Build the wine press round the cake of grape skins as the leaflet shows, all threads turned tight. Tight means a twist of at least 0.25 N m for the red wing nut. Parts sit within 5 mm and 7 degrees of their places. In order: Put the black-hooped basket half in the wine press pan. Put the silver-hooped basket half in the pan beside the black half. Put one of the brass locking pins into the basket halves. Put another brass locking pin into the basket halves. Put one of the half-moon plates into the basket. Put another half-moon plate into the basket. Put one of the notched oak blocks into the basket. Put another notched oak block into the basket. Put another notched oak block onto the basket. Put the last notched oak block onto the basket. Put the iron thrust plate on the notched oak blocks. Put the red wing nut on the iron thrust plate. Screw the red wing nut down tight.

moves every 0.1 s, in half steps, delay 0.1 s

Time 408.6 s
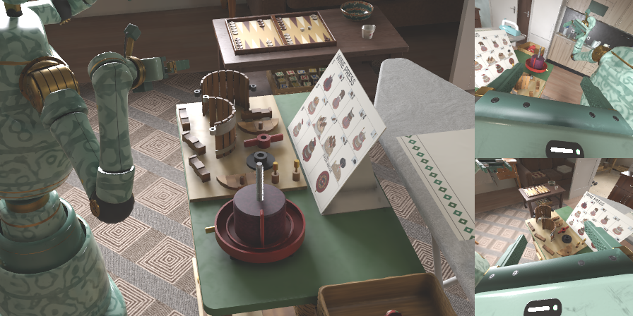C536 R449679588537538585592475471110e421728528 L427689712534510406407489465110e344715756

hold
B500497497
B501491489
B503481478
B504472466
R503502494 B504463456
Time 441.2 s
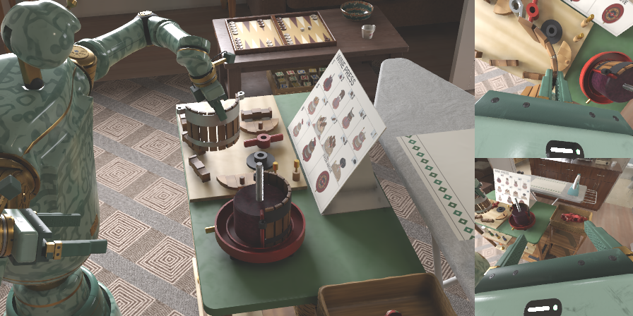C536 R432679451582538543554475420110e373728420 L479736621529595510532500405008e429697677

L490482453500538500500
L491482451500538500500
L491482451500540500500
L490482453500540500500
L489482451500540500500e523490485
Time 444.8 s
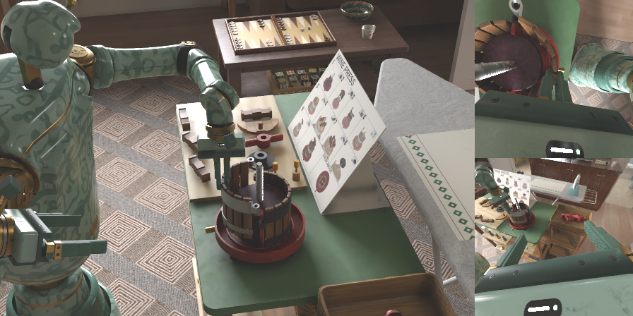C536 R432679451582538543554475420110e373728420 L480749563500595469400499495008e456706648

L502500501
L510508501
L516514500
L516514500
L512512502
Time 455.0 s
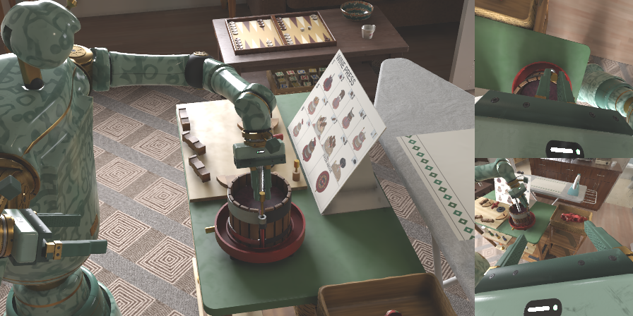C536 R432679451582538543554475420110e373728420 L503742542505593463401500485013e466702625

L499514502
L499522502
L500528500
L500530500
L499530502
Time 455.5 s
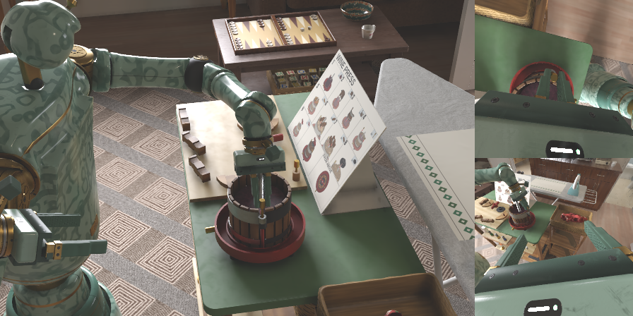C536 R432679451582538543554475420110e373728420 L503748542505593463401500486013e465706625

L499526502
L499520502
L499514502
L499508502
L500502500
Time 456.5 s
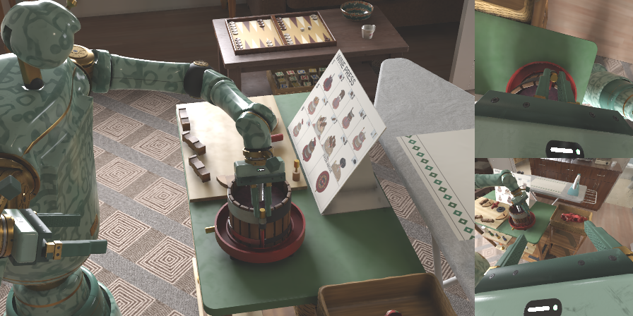C536 R432679451582538543554475420110e373728420 L503754542505593463401500486021e465709625

hold
L498488499
L498470499
L500442500500494500500
L502414501500484500500
L504398511498476499500
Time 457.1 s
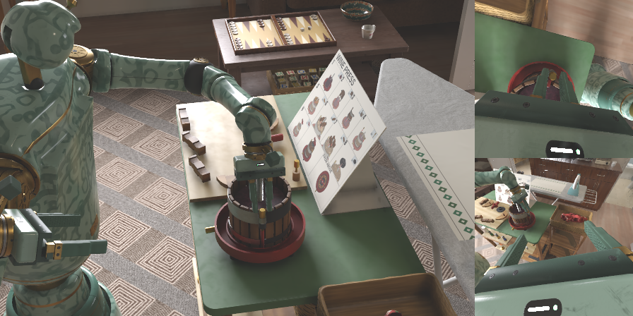C536 R432679451582538543554475420110e373728420 L503745542506593464402500482021e466702625

L510396529498472499500e501452517
L521420559500470500507
L529460587499470502500
L535496608499470502500
L537518612500470500500
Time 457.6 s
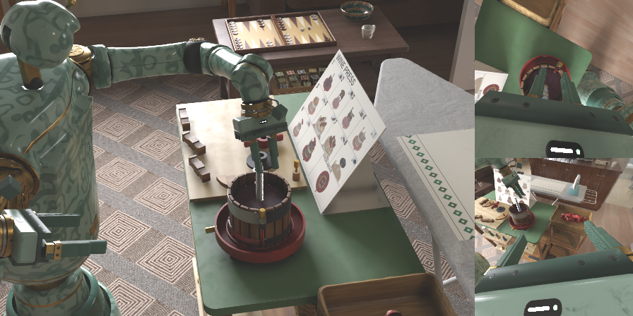C536 R432679450582538543554475420110e373728421 L508727556516592465409500458028e463695637

L537528612500468500500
L537530609500468500500
L537530609501468498500
L537528609501470498500
L535530610498470499500
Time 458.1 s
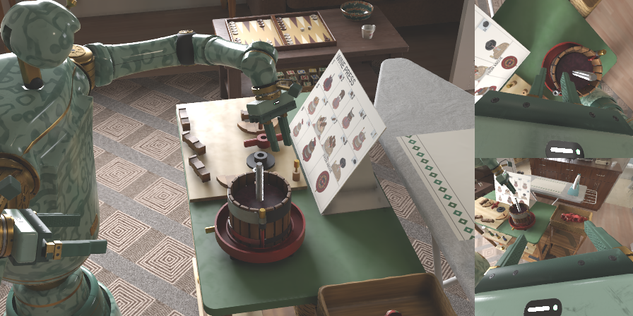C536 R432679451582538543554475420110e373728421 L518734585525592471425500434028e454699653

L535528610498468499500
L535536608500468500500
L535544602501470498500
L529564587501468498500
L521588559501468498500
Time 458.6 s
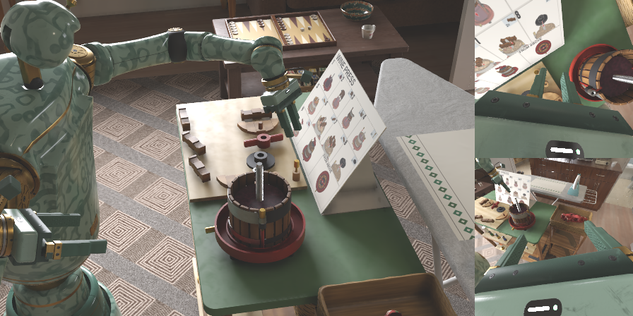C536 R432679451582538543554475420110e373728421 L528744613533592479447500415028e447703662

L511598530501472498500
L504594511501480498500
L500566500498488499500
L498530499
hold
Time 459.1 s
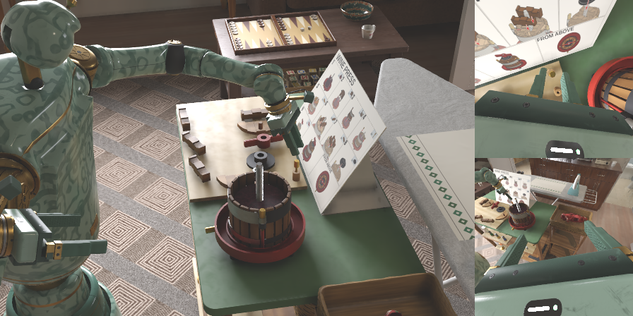C536 R432679451582538543554475420110e373728421 L530765619537592485464500407028e445712661

hold
hold
hold
L500516500
L500532500503500500500
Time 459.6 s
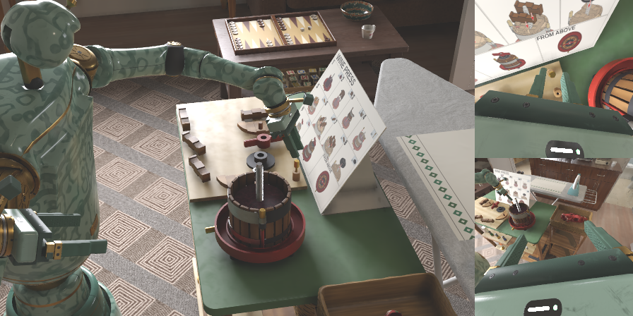C536 R432679451582538543554475420110e373728421 L530767619537592485463500407028e445712661

L500544500
L500542500
L500532500
L498518499
L500506500
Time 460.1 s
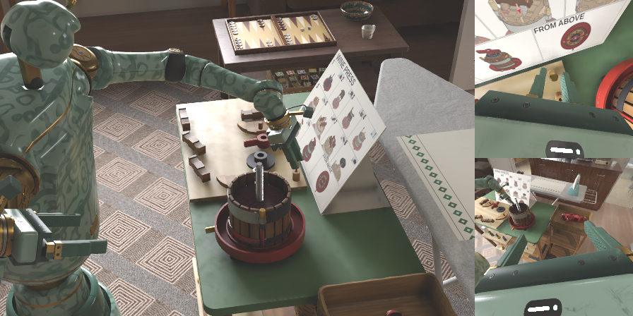C536 R432679451582538543554475420110e373728421 L530776619537592486463501407028e445716659

hold
hold
L497498500500500500471
hold
hold
L500500500
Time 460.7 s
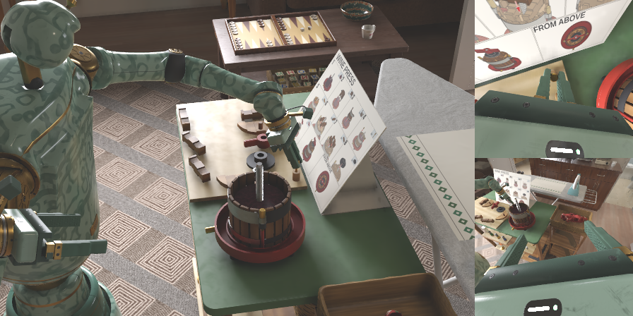C536 R432679451582538543554475420110e373728421 L530776619537592486463501407014e445717659

L500496500
L500484500
L500468500
L500448500
L497440500
L499458502
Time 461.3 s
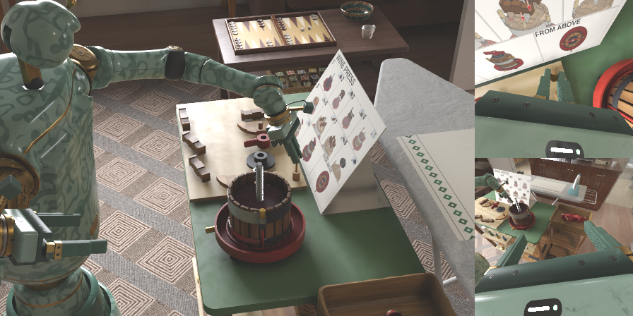C536 R432679451582538543554475420110e373728421 L530768619537592486463501407013e445712660

L500484500
L500498500
hold
L498498499
L491490492500508500500
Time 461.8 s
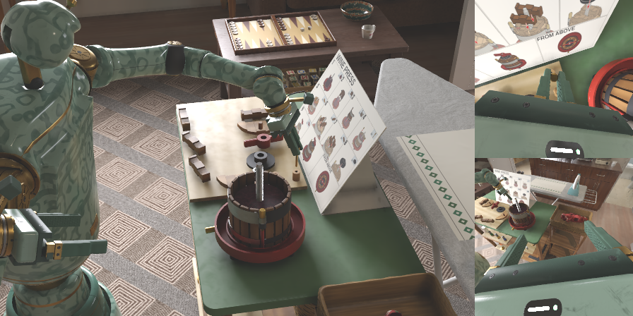C536 R432679451582538543554475420110e373728421 L530765619537592486463501407013e445711661

L479482482500516500500
L466470472500526500500
L456462463500534500500
L452456457499536502500
L451456456499538502500
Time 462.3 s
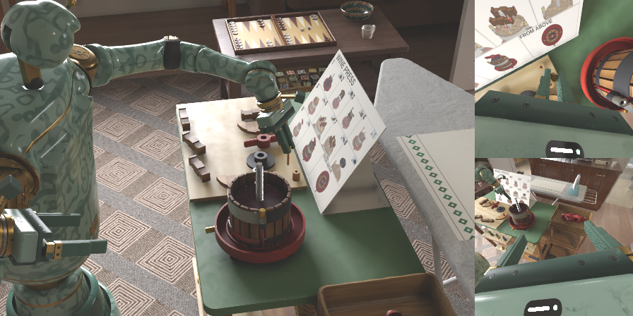C536 R432679451582538543554475420110e373728421 L521757611533592478443501418013e443708664

L449458458499538502500
L449458458499538502500
L451456456499538502500
L451456456499538502500
L449456458497538500500
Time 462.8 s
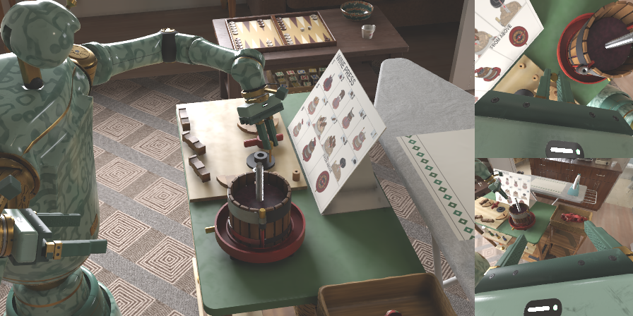C536 R432679451582538543554475420110e373728421 L508746600523592468419500442013e442704666

L451458459498536499500
L456462466500528500500
L466470472499516502500
L482482485499506502500
hold
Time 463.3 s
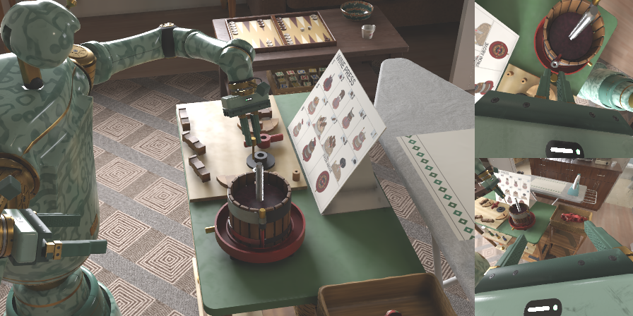C536 R432679451582538543554475420110e373728421 L499738592516592463409500459013e443701666

hold
hold
L505504488
L508508478
L512508473
L511508475
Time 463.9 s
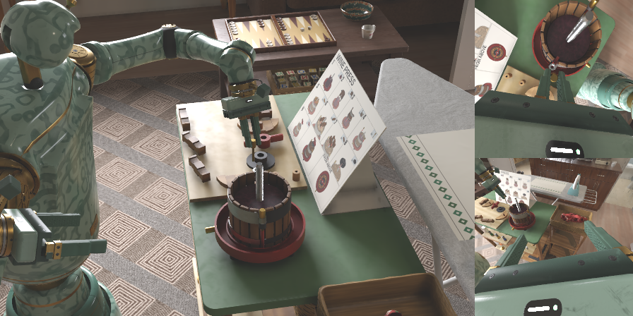C536 R432679451582538543554475420110e373728421 L500739589516592463409499460013e445702663

L506508484500500500500
L501510496
L500512500
L499514502
L500514500
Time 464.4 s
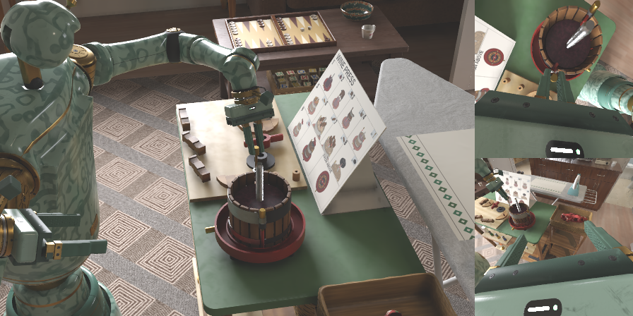C536 R432679451582538543554475420110e373728421 L501742587516592463409499459013e447703662

L499514502
L499520502
L499528502
L500530500
L500530500
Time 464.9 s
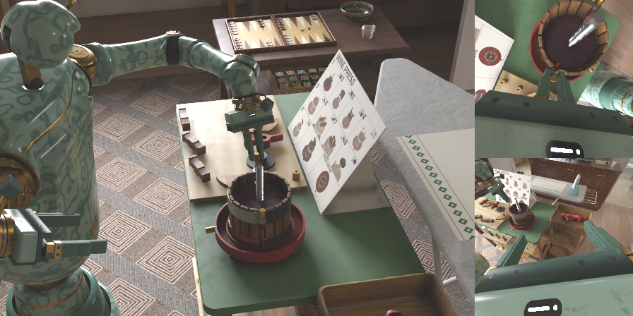C536 R432679451582538543554475420110e373728421 L501748587516592463409499460013e446706662

L500526500
L497522500
L498512499
L500506500
L500502500
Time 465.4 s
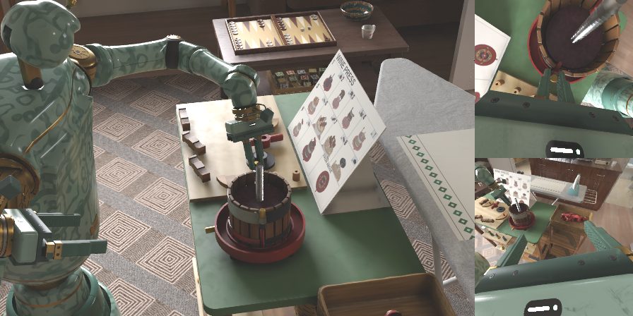C536 R432679451582538543554475420110e373728421 L501753587516592463409499460013e445708662

hold
hold
L499502502500500500510
L499502502500500500508
hold
hold
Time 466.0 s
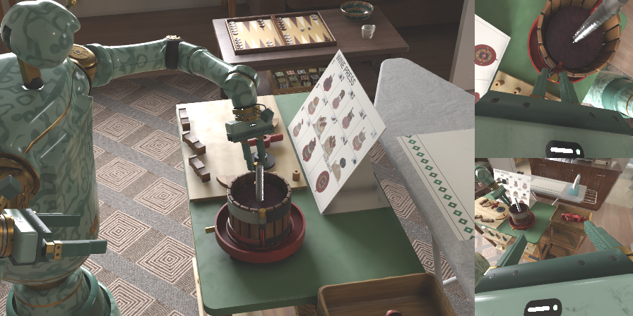C536 R432679451582538543554475420110e373728421 L501753587516591463409499460022e445708662

L500494500
L500482500
L501464511503502500500
L500448534506504502500
L501458564507506504500
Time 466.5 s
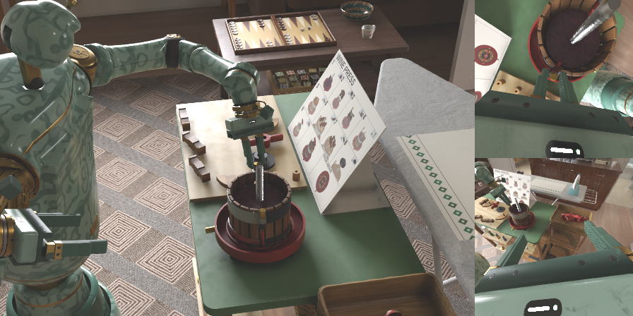C536 R432679451582538543554475420110e373728421 L501748588515592464408500460021e445704663

L504490592512508505500
L504518610513508506505
L503530615513508506500
L505532616515510504500
L504532613515510504500
